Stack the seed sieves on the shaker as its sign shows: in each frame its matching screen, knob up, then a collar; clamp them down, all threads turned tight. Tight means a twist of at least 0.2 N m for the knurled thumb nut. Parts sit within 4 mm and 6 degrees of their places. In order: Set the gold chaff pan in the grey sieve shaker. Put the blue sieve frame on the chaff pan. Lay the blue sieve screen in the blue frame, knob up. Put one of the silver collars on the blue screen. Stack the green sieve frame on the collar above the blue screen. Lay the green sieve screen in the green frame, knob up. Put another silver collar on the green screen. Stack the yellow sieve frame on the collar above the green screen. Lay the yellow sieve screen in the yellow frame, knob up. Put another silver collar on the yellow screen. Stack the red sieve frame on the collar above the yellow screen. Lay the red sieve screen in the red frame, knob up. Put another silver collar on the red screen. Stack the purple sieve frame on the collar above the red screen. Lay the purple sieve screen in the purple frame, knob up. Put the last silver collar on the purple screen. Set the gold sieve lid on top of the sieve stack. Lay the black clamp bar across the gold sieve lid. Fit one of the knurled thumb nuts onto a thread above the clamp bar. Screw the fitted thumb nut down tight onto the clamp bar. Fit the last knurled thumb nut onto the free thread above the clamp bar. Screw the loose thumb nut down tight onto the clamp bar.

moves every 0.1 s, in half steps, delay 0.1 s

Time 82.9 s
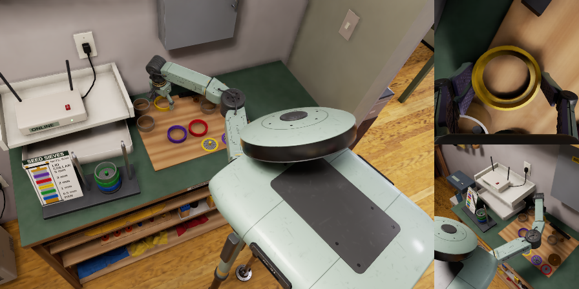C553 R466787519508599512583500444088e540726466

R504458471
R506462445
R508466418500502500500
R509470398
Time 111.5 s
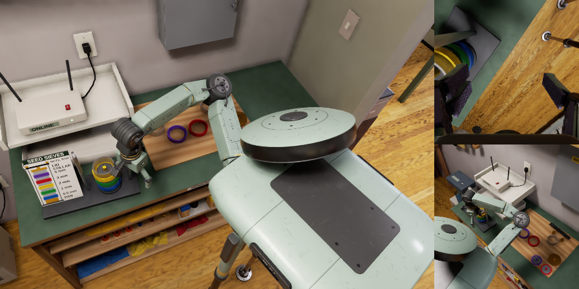C553 R461748393499600500585501448100e527700457

R571532585
R563532596
R557532601500502498500
R553530601e619522499
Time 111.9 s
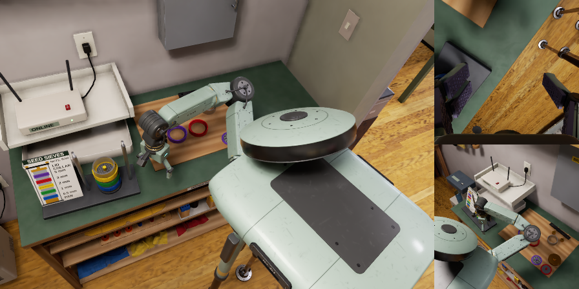C553 R476755410499600500586500448100e550712463

R551528602e616514489
R550528606502502500500
R547528602e592522480
R546530606502504500500e589506473
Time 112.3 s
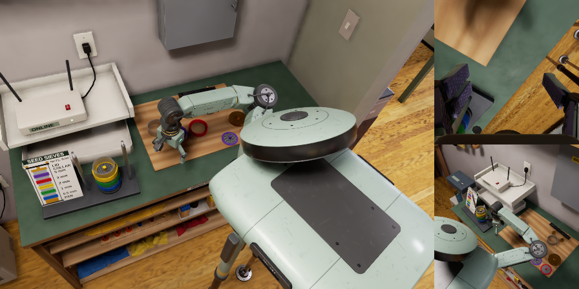C553 R486761431499600499585500447100e572716460

R546528604e575506473
R548528606
R546528604502502500500
R546530606
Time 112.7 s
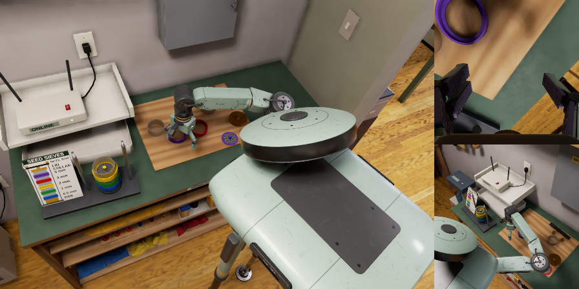C553 R494766449499600499584500446100e584718456

R546532606
R543532603502502500500
R540532595
R534530580502502500500
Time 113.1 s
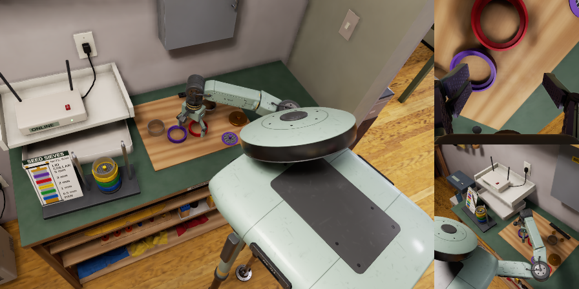C553 R504772471499600500583500445100e592724453

R525528559
R513526536
R504518516
R501510504
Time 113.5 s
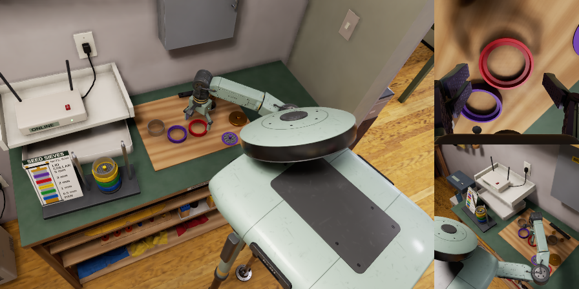C553 R509778484500600500583500444100e594728452

R500502500500502500500
hold
hold
R498510500
